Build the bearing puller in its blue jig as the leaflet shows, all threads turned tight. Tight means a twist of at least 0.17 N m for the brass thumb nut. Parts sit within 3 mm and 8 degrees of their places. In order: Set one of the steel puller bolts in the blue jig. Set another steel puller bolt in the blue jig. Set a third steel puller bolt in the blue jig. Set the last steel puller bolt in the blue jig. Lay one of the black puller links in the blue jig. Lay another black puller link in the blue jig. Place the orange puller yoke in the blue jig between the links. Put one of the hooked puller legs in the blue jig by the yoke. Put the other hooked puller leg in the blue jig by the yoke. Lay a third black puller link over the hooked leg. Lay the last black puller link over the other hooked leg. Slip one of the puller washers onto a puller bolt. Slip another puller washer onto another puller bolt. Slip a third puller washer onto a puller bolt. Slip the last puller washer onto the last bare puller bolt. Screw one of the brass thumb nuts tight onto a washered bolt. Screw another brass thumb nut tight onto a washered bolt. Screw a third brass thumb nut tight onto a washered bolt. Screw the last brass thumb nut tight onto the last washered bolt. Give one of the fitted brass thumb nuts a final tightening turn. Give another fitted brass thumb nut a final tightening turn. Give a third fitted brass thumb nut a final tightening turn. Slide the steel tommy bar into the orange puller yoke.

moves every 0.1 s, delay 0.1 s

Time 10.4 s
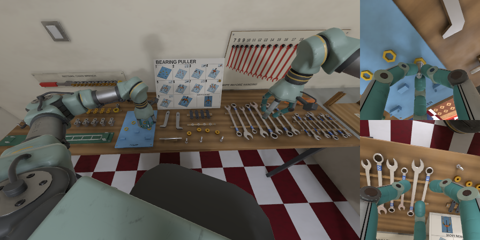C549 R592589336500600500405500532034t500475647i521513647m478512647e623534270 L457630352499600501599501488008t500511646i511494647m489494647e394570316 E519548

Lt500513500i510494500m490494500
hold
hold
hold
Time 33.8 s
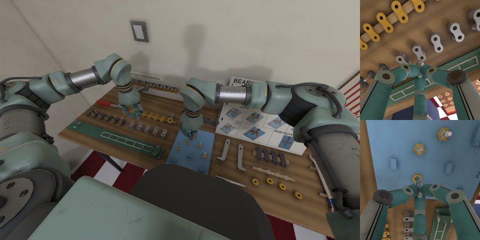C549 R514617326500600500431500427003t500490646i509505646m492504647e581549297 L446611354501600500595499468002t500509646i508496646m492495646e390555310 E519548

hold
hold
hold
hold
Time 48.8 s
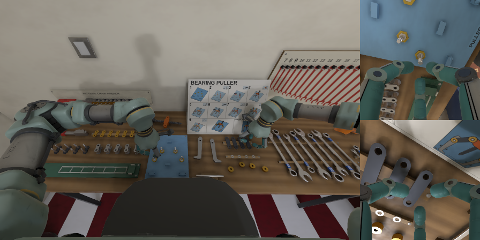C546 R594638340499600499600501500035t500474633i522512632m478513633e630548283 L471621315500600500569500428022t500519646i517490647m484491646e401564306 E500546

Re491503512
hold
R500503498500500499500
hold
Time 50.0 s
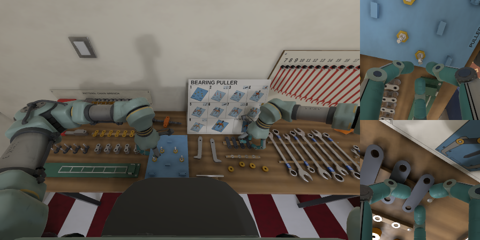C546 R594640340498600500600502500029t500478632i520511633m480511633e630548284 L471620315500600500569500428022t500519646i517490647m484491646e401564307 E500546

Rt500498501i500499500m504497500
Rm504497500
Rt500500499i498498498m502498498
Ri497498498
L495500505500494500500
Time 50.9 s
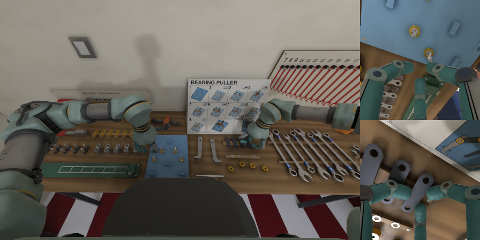C546 R594640340499600500600501500024t500478631i516510632m484510632e630548284 L466620320500600500581500442022t500519646i517490647m484491646e398564305 E500546

R499497498 L459496550501450500500e486506489
R499489498 L458496551501449500500e492506493
R499476498 L457496551501449500500
R494461497500499500500t500503500m501499500 L457496551501449500500
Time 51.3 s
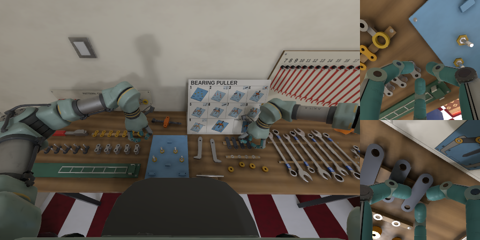C546 R594639340499600500600501500023t500478632i516510631m484510632e630548284 L454619336500600500600500492022t500519646i517490647m484491646e392565300 E500546

R485446495500497501500 L457495550500449500500
R466448492500494501500t500503499 L460496548500451501500
R443463488500490500500m501498499 L464496542501456501500
R424481484500486499500i499498500 L473497532501467501500
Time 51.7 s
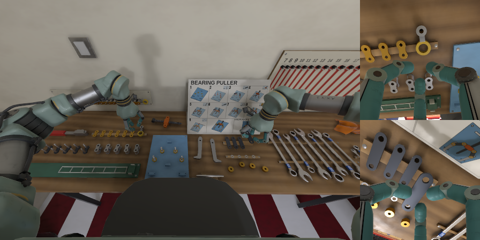C546 R588624339498600500600502503023t500478633i516510632m484510632e630541282 L441617352500600499589500545022t500519646i517490647m484491646e391565299 E500546

R413493482500483499500 L483499518501480500500
R410498481500482500500 L492500508
R408500480500482500500
R408500480500483500500
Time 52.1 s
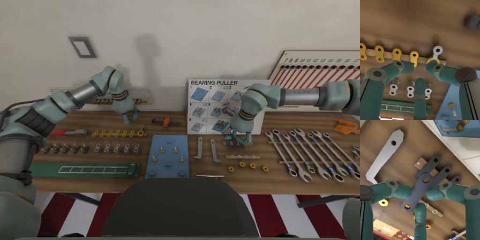C546 R563621333499600500598501521023t500478633i515510632m484510632e621537292 L435617358500600500577500564022t500519646i517490647m484491646e392564300 E500546

R408500480500483500500e429499551
R408500480500483500500 L501500498
R408500480500482500500
R409502480500482500500
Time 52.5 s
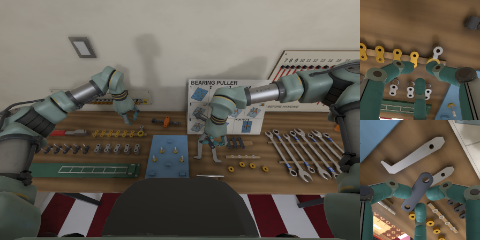C546 R534621328500600500592500539023t500478633i515510632m484510632e601536308 L435617358500600500577500564022t500519646i517490647m484491646e392564300 E500546

R410504480500483500500
R422511483500485501500
R442520487500489501500
R466524491
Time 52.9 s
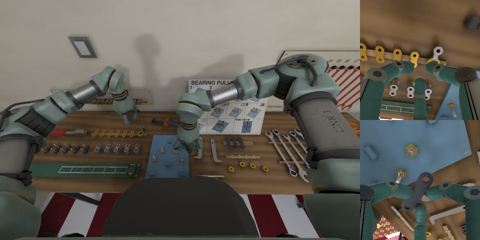C546 R507622322501600500584500555023t500478633i515510632m484510632e575536318 L436617358500600500577500564022t500519646i517490647m484491646e392565300 E500546

R485518495
R496510497
hold
Ri500498500m500498500
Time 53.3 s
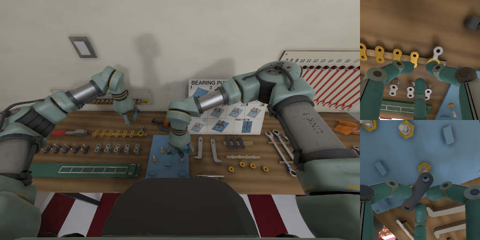C546 R501628321500600500582500558023t500478633i515510632m484510632e566541320 L436617358500600500577500564022t500519646i517490647m484491646e392564300 E500546

hold
hold
hold
hold
R503500498
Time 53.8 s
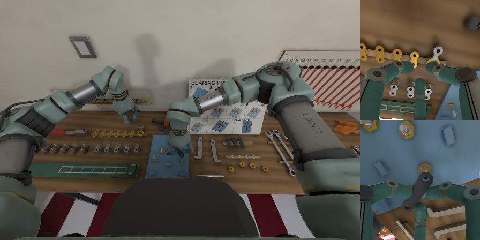C546 R501628321500600500582500558023t500478633i515510632m484510632e566541320 L436617358500600500577500564022t500519646i517490647m484491646e392564300 E500546

hold
hold
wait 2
R501503498
R501505498
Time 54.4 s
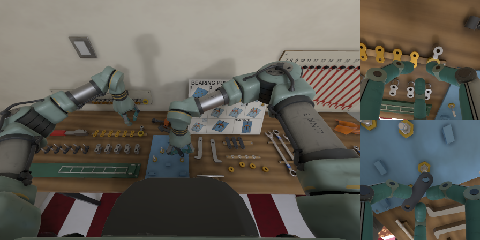C546 R502628321500600500582500558023t500478633i515510632m484510632e567541320 L436617358500600500577500564022t500519646i517490647m484491646e392565300 E500546

hold
hold
hold
hold
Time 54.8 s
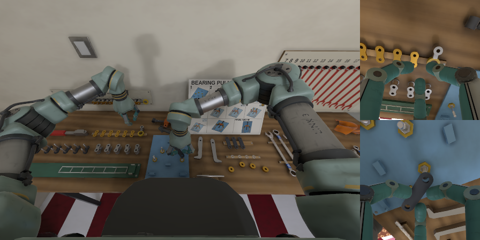C546 R502629321500600500582500558023t500478633i515510632m484510632e567542320 L436617358500600500577500564022t500519646i517490647m484491646e392565300 E500546

R500501498499500500500
hold
R500504498
R501507498
R501512498
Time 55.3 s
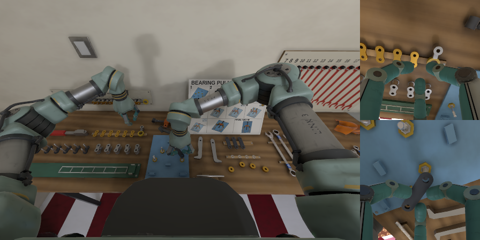C546 R501629321500600499582501558023t500478633i515510632m484510632e566542320 L436617358500600500577500564022t500519646i517490647m484491646e392565300 E500546

R501515498
R501518498
R501520498
R501518498
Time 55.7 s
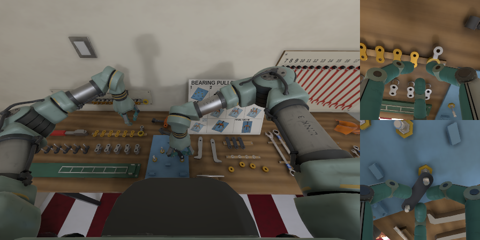C546 R501633321500600499582501558023t500478633i515510632m484510632e566545320 L436617358500600500577500564022t500519646i517490647m484491646e392565300 E500546

R501513499
R501508498
hold
hold
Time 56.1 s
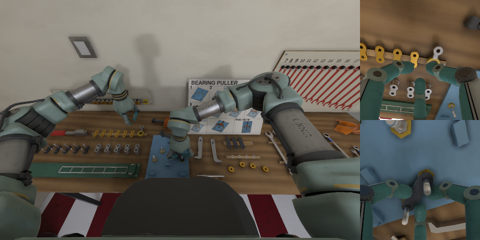C546 R501638321500600499582501558023t500478633i515510632m484510632e565549320 L436617358500600500577500564022t500519646i517490647m484491646e392565300 E500546

hold
Rt500502499m500499500 Lt500505500i504498500m496498500
Rt500501500i500499500 Lt500513500i511493500m488493500
Rt500499500i501500500m499500500 Lt500521500i518490500m482489500
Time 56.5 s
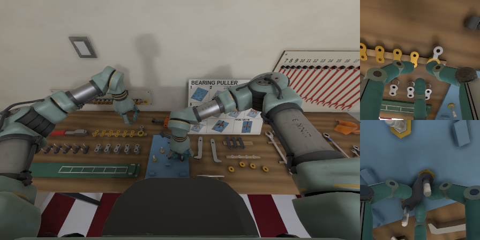C546 R501638321500600499582501558023t500478633i515510632m484510632e565549320 L436617358500600500577500564023t500520646i517490647m483490646e392565300 E500546

Rt500497500i502501500m498501500 Lt500521500i519489500m481489500
Rt500496500i504502500m496502500
Rt500496500i506503500m495503500 Lm493496500
Rt500498500m495502500
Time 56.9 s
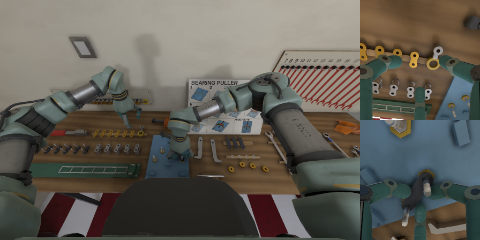C546 R502638321500600499582501558027t500476633i517511633m483511632e565549320 L436617358500600500577500564067t500542646i536479647m464479646e392565300 E500546

hold
hold
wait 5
R501498499
R501488498
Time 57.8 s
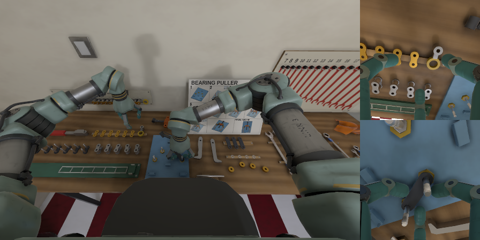C546 R502638321500600499582501558035t500474633i522513633m478513633e565549320 L436617358500600500577500564073t500545646i539478647m462478646e392565300 E500546

R502475499501500500500
R507458499501501500500
R516448501501503500500
R537456506501508500500
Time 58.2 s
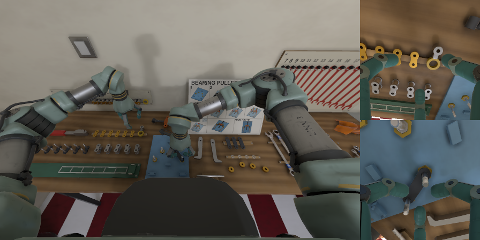C546 R502632321500600499582500557035t500474633i522513633m478513633e567544320 L436617358500600500577500564073t500545646i539478647m462478646e392565300 E500546

R559472510500512500500
R576488513500515500500
R584496515500517500500
R585500515500517500500
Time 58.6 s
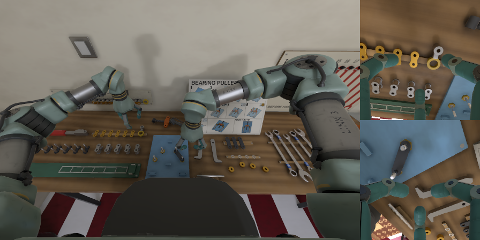C546 R517621324500600500587500549035t500474633i522513633m478513633e582536316 L436617358500600500577500564073t500545646i539478647m462478646e393565300 E500546

R585500515500518500500
R585501515500518500500
R586501516500518500500
R586501516500517500500
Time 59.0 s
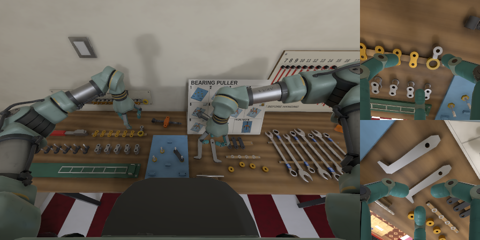C546 R542621330499600500595501531035t500474633i522513633m478513633e605536305 L435617358500600500577500564073t500545646i539478647m462478646e392565300 E500546

R586501516500517499500
R584503515500517499500
R579507514500516499500
R561516510500513500500
